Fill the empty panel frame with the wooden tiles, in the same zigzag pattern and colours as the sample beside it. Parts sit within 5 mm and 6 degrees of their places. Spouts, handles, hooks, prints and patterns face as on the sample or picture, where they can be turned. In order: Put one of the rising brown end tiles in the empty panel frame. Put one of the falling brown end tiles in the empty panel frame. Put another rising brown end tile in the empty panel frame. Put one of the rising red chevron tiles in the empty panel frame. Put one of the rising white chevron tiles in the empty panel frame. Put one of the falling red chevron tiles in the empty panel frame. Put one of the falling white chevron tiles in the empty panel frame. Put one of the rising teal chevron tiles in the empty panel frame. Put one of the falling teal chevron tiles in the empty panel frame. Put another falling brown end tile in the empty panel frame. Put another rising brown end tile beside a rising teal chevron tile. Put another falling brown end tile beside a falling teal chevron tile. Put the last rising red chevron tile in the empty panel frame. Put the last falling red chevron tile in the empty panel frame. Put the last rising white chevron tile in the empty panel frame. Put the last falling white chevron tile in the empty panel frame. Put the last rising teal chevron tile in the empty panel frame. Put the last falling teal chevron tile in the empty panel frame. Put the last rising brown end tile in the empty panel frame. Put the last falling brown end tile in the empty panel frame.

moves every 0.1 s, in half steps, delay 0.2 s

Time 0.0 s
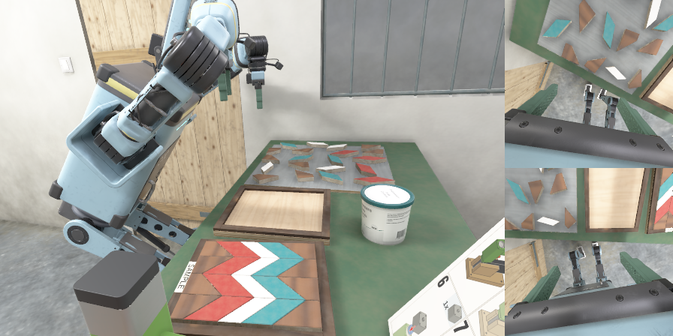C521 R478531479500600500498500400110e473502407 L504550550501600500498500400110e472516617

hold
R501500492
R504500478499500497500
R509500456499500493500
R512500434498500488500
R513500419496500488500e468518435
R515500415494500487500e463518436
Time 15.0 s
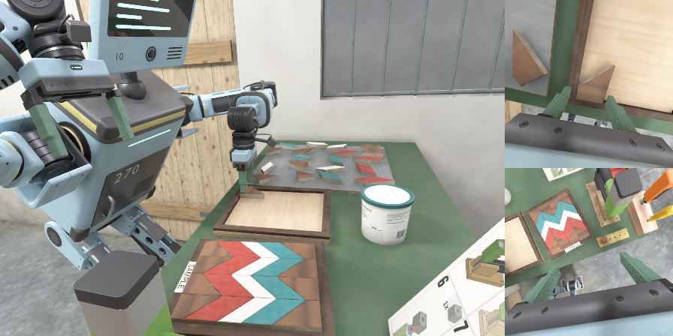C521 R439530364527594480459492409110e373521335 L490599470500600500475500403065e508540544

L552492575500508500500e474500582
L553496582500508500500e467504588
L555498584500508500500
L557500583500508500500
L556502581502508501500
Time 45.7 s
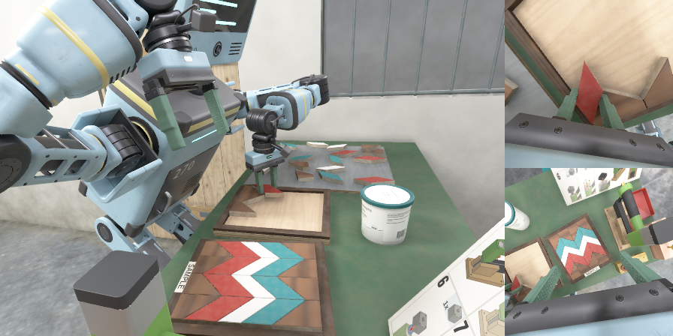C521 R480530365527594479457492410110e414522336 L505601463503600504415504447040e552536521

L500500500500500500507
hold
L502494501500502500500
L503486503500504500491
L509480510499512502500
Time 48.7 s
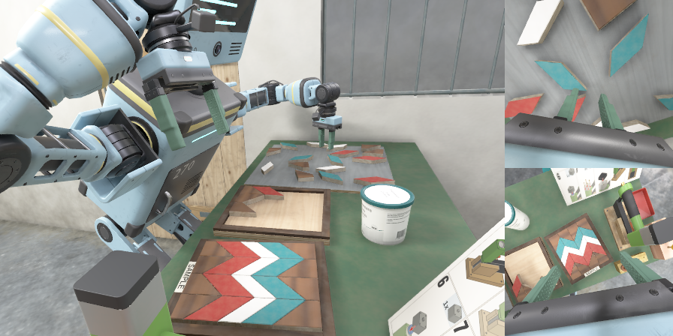C521 R480530365527594479457492410110e414522336 L570596545500600501445499583038e516547600

L547506571500538500500
L543514565500536500500
L534518550501532498500
L522518532501526498500
L510516517500518500500
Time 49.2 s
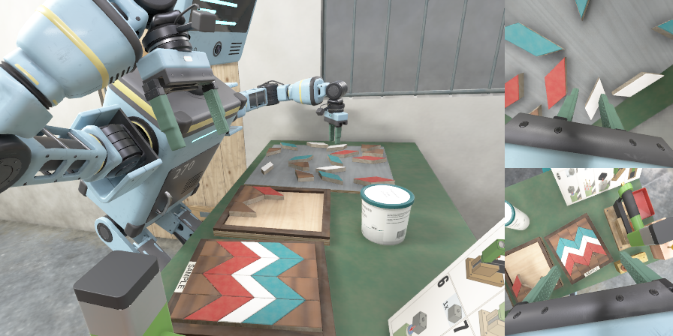C521 R480530365527594479457492410110e414522336 L582597562499600500473500596038e515547600

L504512506
L502506501
hold
hold
hold
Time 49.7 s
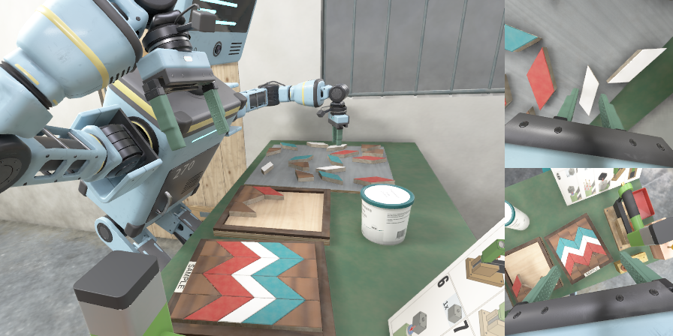C521 R480530365527594479457492410110e414522336 L586601569500600500489500599038e515548600

hold
L500508500500502500500
L502516501
L500518500
L500514500
L500508500
hold
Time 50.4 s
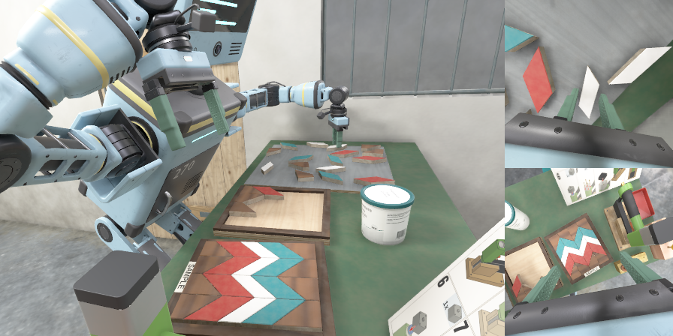C521 R480530365527594479457492410110e414522336 L586603569500600500490500600038e516548600

hold
L500500500500500500484
hold
hold
hold
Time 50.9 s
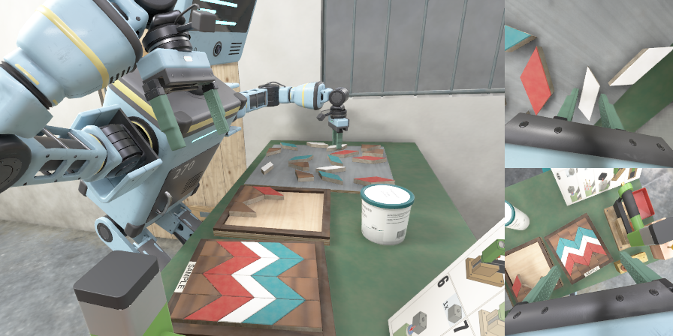C521 R480530365527594479457492410110e414522336 L586604569500600500490500600034e516548600

L500498500
L500490500500500500495
L500478500
L497468497500504500500
L496466490500508500500
L486470475500514500500
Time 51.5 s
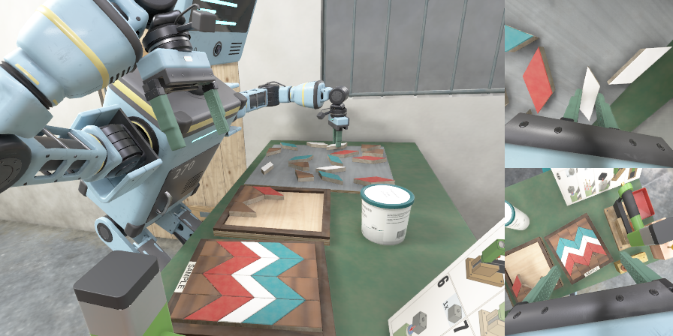C521 R480530365527594479457492410110e414522336 L586602569500600500490500600026e515548600

L474478457500520500500
L460486439500522500500
L451492424500522500500
L445498416499522502500
L446500414497524501500
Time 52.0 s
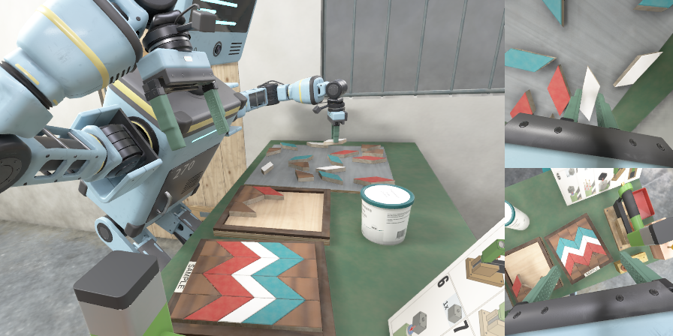C521 R480530365527594479457492410110e414522336 L581595560500600500504500600026e515547600

L446500414497524501500
L446500414499522502500
L445500416500522500500
Re500500500 L446500414500524500500e534494475
L447500416499524502500
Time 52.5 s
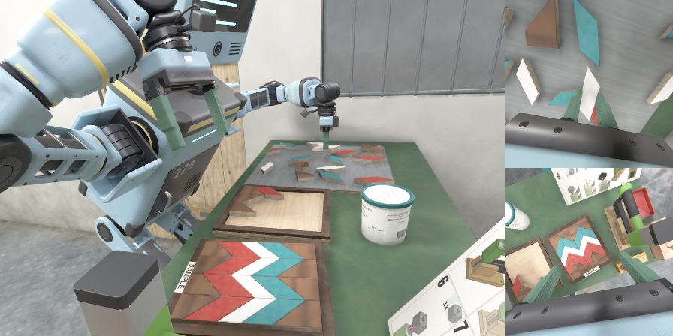C521 R480530365527594479457492410110e414522336 L567595539500600500524500597026e518547598

L448498415499522502500
L446500414499522502500
L445500416498524499500
L447500416498524499500e551494438
L447500416499522502500e553488433
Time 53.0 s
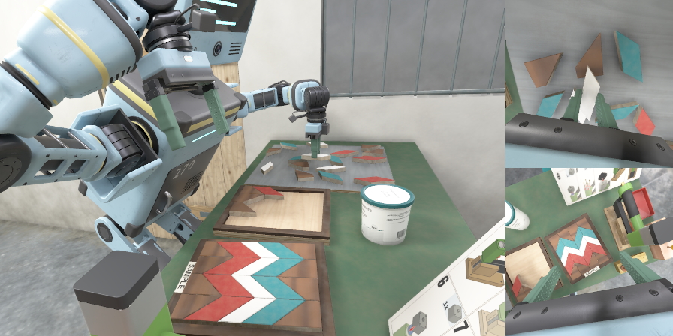C521 R480530365527594479457492410110e414522336 L551595514500600501546500589026e530547588

L448500415499522502500
L446500414499522502500
L448498415498522499500
L445500416498524499500
L445500416500524500500
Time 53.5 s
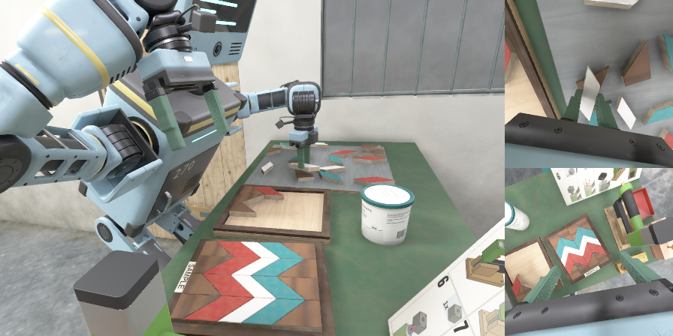C521 R480530365527594479457492410110e414522336 L537595491500600500564500577026e544545568

L447500416499522502500e527492395
L451504422499522502500
L457506431498522499500
L468508451498520499500
L480508468499516502500
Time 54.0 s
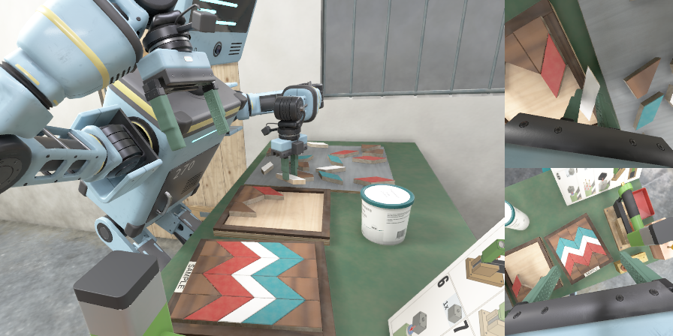C521 R480530365527594479457492410110e414522336 L524595471500600500578500563026e553544540

L491508486499508502500
L496506494
hold
hold
hold
